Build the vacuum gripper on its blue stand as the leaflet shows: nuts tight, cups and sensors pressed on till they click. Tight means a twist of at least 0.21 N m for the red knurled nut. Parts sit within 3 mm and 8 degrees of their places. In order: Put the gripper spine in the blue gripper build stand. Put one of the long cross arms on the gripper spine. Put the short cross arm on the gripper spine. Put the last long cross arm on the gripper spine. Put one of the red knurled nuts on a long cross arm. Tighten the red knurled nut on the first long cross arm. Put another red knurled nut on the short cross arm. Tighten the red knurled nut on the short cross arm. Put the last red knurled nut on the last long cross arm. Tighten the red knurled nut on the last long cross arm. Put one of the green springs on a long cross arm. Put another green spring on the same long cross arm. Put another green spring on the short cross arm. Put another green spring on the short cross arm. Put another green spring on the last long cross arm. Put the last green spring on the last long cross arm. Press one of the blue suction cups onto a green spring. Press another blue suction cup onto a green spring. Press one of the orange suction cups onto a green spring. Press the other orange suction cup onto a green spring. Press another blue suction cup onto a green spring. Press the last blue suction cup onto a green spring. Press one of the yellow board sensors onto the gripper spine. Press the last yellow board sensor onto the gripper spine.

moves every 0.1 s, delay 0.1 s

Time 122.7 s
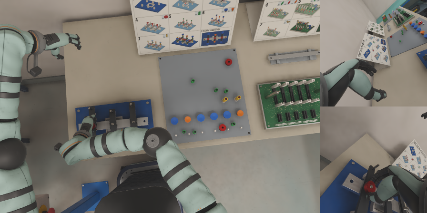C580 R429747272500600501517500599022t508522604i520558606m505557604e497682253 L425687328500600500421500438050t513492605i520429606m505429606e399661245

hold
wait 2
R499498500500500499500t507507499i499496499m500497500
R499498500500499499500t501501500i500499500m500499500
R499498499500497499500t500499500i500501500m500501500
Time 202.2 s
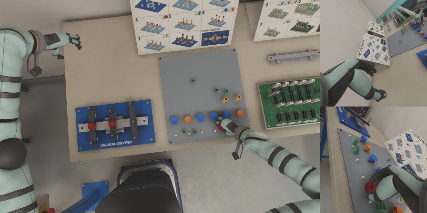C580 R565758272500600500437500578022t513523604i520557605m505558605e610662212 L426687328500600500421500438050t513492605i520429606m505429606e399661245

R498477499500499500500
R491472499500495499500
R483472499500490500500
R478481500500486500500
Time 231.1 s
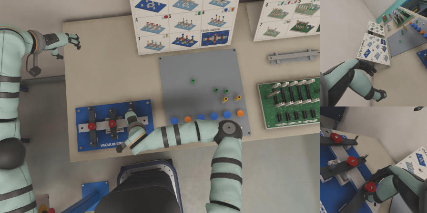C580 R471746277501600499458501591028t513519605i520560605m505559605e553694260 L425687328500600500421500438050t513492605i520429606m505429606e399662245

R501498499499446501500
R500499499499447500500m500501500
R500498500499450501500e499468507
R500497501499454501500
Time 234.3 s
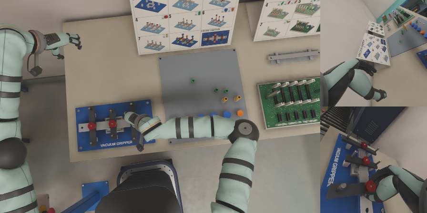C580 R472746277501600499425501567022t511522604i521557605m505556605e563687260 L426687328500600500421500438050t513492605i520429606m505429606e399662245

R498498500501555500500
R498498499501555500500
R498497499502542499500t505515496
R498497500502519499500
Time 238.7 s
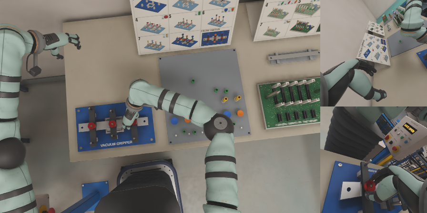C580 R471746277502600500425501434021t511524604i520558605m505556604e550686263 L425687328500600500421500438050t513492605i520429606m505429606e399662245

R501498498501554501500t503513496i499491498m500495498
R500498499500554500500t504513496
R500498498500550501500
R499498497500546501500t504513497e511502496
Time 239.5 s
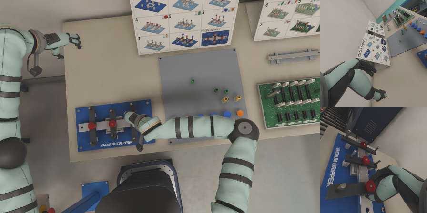C580 R472746277501600498427502568020t511523604i520557605m505555604e563686260 L426687328500600500421500438050t513492605i520429606m505429606e399662245

R497498499501555500500
R497498499501554499500
R497497499502539499500t506513496i498493498m500497499
R497497499502517499500
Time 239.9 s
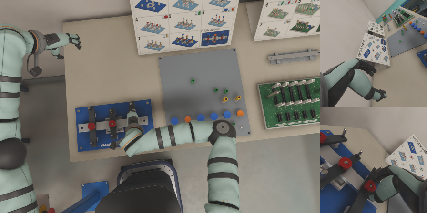C580 R472746277500600499503501600021t511523604i520557605m505555604e545697261 L426687328500600500421500438050t513492605i520429606m505429606e399661245

hold
Rt507515496m500496499
R500499499500500500500
hold
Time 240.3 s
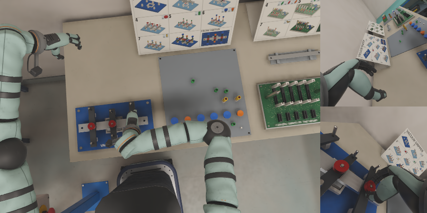C580 R472746277500600499507501600021t511523604i519557605m505555604e544697261 L426687328500600500421500438050t513492605i520429606m505429606e399661245

hold
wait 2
R498498500t503508498i500496499m500498499
R497498500501498499500t500501500i500499500m500499500
R497498500501497500500t500499500i500501500m500501500
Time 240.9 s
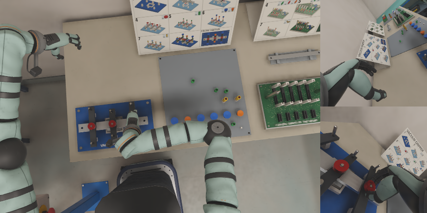C580 R472746277500600499506501600021t512522604i520558605m505555604e544697261 L426687328500600500421500438050t513492605i520429606m505429606e399661245

R498498499500492500500t501499500i500502500m500502500
R499498499500474500500t501499500i500503500m500503500
R499498499500456500500t501499500i500503500
R500498499500447500500t501499500i500501500m500502500e538483498
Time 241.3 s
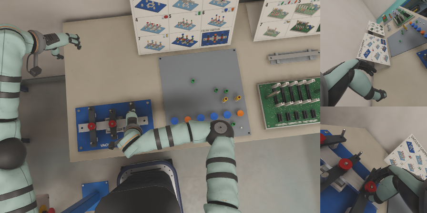C580 R471746277500600499487501599026t512520604i520560605m505558604e549696260 L425687328500600500421500438050t513492605i520429606m505429606e399661245

R501499499500445500500i500499500m500501500
R502499499499445501500
R501498499499446501500e512468504
R500497500499449501500m500499500
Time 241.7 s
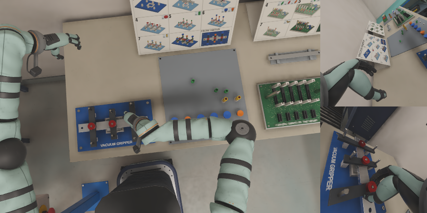C580 R471747276502600499412502548028t513519604i520560605m505560605e563684260 L426687328500600500421500438050t513492605i520429606m505429606e399662245

R500497501499454501500
R500497502499453501500
R499498500499449501500t500499500
R499498498499446501500
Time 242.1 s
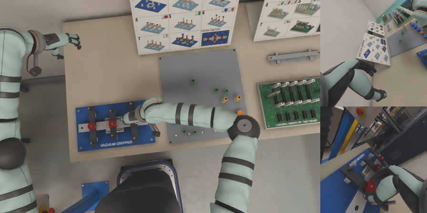C580 R471746277502600501401502485028t513519604i520560605m505559605e560680262 L425687328500600500421500438050t513492605i520429606m505429606e399662245

R500498498499445500500
R500498498499445500500t500499500m500501500
R499498498500446500500i500501500
R499498499500461499500
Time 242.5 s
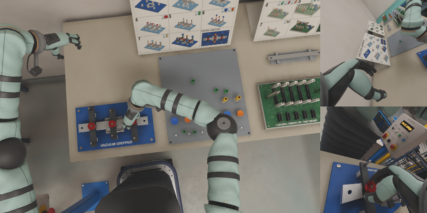C580 R471746277499600500445500417029t513518604i520560605m505560605e544686264 L426687328500600500421500438050t513492605i520429606m505429606e399662245

R500498499500483499500m500501500
hold
R502499499501499499500
hold
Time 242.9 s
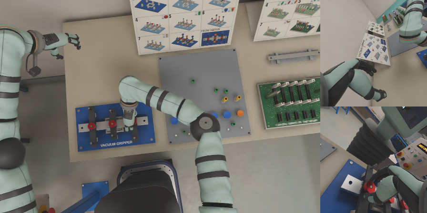C580 R471746277500600499478499403030t513518604i520561605m505561605e534686264 L425687328500600500421500438050t513492605i520429606m505429606e399662245

Rt500501500
R500498499500501500500t500505500i500496500m500496500
R500498499500502500500
R501498498501503499500t500504500i500496500
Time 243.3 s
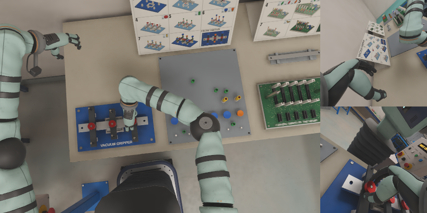C580 R471746277500600500478500403028t513519604i520560605m505560605e534686264 L425687328500600500421500438050t513492605i520429606m505429606e399662245

R501498498501504499500i501500500m500501500
R501499499500518500500t501509498i500498499m500498499
R501499499500539501500t502515496i499495499m500496499e535501499
R502498498501550501500i499494499m500495499
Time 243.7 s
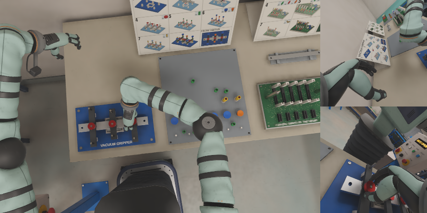C580 R471746277501600500464501407025t512521605i520558605m505558605e537686264 L425687328500600500421500438050t513492605i520429606m505429606e399662245

R502498498500554501500t502515496i499492498m500494498
R501499499500555501500i499491498
R500499499501554500500t503514496
R500499499501551500500
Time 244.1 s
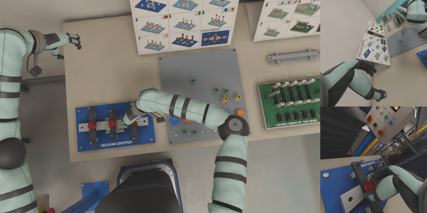C580 R471746277502600500408502462022t512523604i520558605m505557604e557684262 L426687328500600500421500438050t513492605i520429606m505429606e399662245

R500499498500546501500m500495499e511491498
R499499497500544501500e510523492
R499499498501549501500e504539490
R499498499502554501500
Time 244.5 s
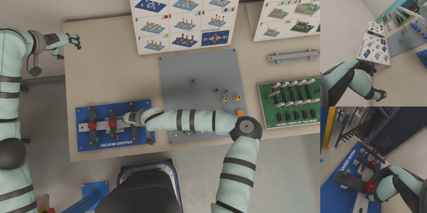C580 R472746277502600499409502542022t511522604i520557605m505556604e563687260 L426687328500600500421500438050t513492605i520429606m505429606e399661245

R499498499502555501500
R498498499502555500500
R498498499501555499500
R498498499501549500500t504516496
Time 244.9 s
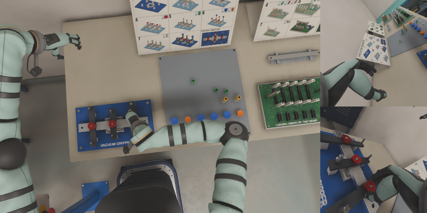C580 R472746277500600499461501592022t512522604i520557605m505556605e555695259 L426687328500600500421500438050t513492605i520429606m505429606e399661245

R498498499502528499500
hold
R499498500501501499500t506515496i499493498
hold
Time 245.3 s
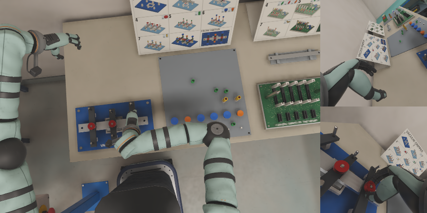C580 R471746277500600500507500600022t511522604i520557605m505556605e544700259 L426687328500600500421500438050t513492605i520429606m505429606e399661245

R500499499500500500500t506514496i499494498
Rm500496499
hold
hold
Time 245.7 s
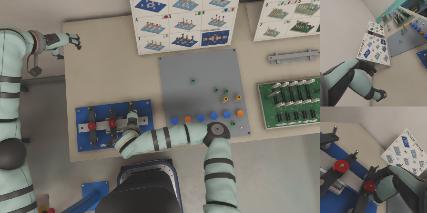C580 R472746277500600500507500600022t513522604i520557605m505556605e545700259 L426687328500600500421500438050t513492605i520429606m505429606e399661245

R498498500500499499500t503511498i499495499m500497499
R498498500500498499500t501504499i500498499m500499499
R498498500500497500500t500499500i500501500m500501500
R499498500500493500500
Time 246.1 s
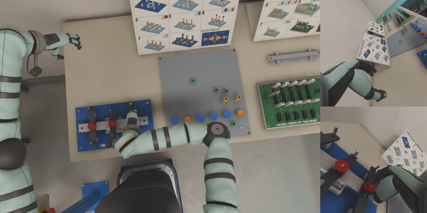C580 R472746277500600500505500600023t512521604i520557605m505556605e545699259 L426687328500600500421500438050t513492605i520429606m505429606e399661245

R499499499500474499500t501499500i500502500m500502500
R500499498500455499500t501499500i500503500m500503500
R501498499500447500500i500502500e539481499
R502498499500445501500i500501500
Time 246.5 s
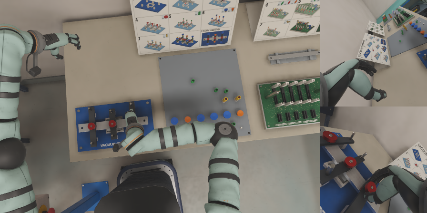C580 R471746277501600500468501595027t513519605i520559605m505559605e553697259 L425687328500600500421500438050t513492605i520429606m505429606e399661245

R502499499499445501500t500499500m500501500
R501499499499445500500t500499500m500501500
R500497500499448500500m500501500
R500497501499450501500
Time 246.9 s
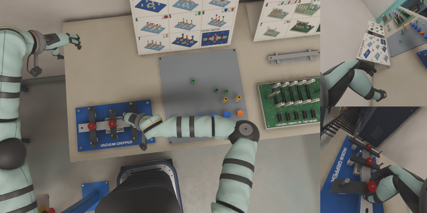C580 R472747276502600500408502539030t513518605i520561605m505560605e564686260 L426687328500600500421500438050t513492605i520429606m505429606e399662245

R499497501499449501500
R499498500499447501500
R499498499498445501500
R499498498498445500500i500500501
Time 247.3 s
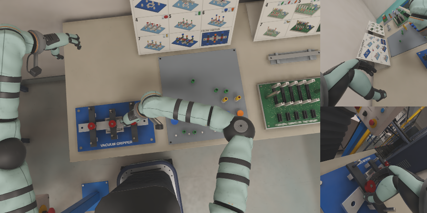C580 R472746277501600501412502453031t513518605i520561605m505561605e553686263 L425687328500600500421500438050t513492605i520429606m505429606e399662245

R499497498499445500500
R499497498500447500500
R499498498500464500500
R500498498500486499500
